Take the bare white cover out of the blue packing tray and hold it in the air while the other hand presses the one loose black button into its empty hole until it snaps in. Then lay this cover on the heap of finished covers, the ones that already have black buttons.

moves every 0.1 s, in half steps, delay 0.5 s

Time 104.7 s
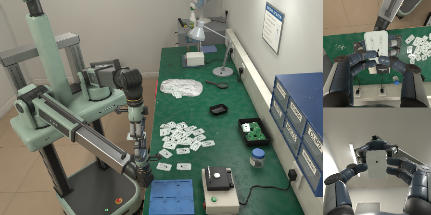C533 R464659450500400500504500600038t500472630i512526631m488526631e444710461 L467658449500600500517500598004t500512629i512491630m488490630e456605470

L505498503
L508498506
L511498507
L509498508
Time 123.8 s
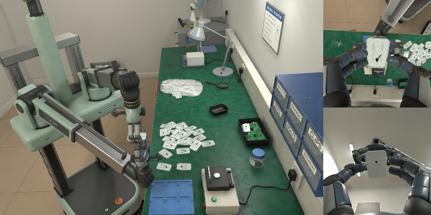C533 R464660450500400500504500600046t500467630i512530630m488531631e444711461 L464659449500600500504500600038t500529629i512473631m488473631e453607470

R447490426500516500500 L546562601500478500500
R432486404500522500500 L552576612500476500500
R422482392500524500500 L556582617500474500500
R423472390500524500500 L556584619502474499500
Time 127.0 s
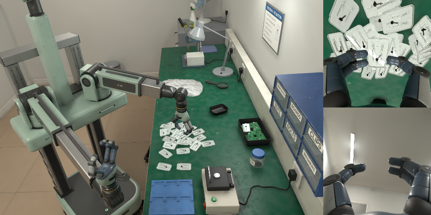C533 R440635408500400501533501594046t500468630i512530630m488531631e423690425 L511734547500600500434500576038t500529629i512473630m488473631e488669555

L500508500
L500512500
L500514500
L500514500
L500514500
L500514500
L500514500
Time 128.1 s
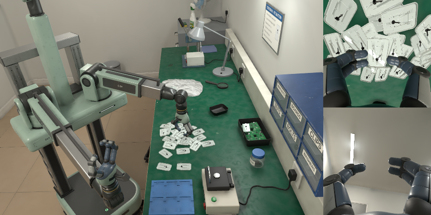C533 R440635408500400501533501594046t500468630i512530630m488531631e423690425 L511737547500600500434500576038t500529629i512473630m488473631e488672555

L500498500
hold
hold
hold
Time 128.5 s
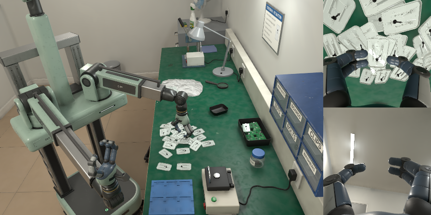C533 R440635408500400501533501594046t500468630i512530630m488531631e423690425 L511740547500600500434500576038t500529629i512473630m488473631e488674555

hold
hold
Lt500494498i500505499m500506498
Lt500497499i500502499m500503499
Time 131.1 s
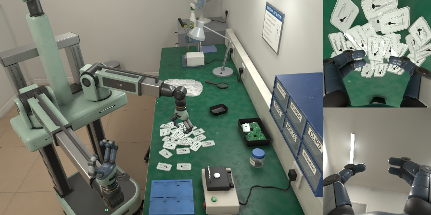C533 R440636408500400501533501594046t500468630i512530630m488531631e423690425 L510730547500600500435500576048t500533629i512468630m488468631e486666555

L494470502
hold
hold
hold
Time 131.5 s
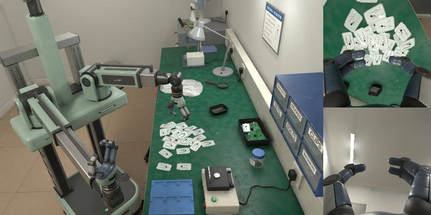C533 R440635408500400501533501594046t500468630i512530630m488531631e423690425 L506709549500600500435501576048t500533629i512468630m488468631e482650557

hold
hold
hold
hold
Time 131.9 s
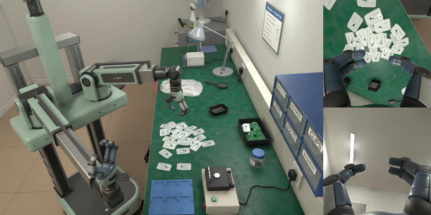C533 R440635408500400501533501594046t500468630i512530630m488531631e423690425 L505703549500600500435500576048t500533629i512468630m488468631e481644557

hold
hold
hold
hold
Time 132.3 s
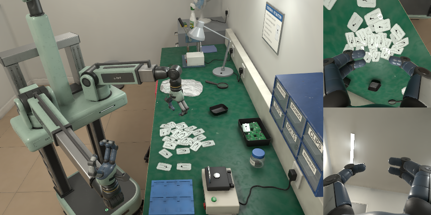C533 R440635408500400501533501594046t500468630i512530630m488531631e423690425 L505702549500600500435500576048t500533629i512468630m488468631e481644557

hold
hold
hold
hold
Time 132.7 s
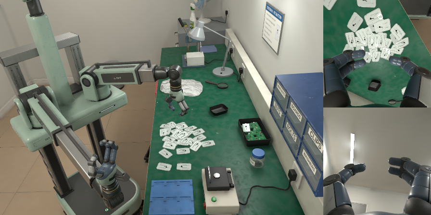C533 R440635408500400501533501594046t500468630i512530630m488531631e423690425 L505702549500600500435500576048t500533629i512468630m488468631e481644557

done
